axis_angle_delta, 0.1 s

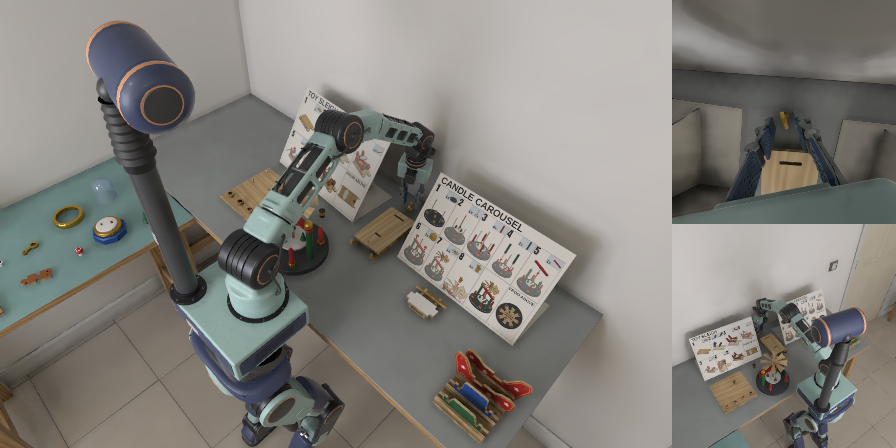R 691 42 52, 9 3 -100, 33 -95 0, 34. Base. Camera -297 -593 1148, 48 49 -73, 71 -70 0

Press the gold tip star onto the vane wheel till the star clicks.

position: 0.0 0.0 -2.1; rotation: 0.29 -0.29 -0.91 0.2
